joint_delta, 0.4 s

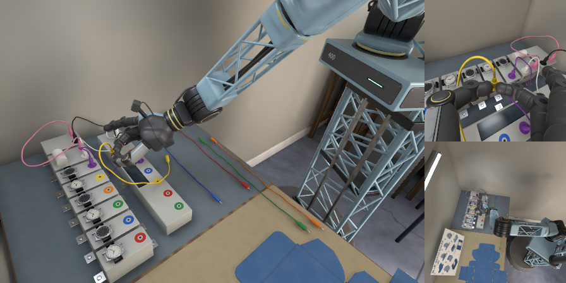R joints -43 70 -40 110 -2 -45 136, 869 112 147, 85 3 -53, 3 -100 -1, 4, tips 0 -16 159, 30 95 176, 0 10 161, -30 95 176. Torso joints 695. Base. Camera 756 662 612, -22 -76 -61, -97 21 9

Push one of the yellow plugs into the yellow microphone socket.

R550572512400504460504496t500522484i500500500m500468475r500500500 T501 B500500500
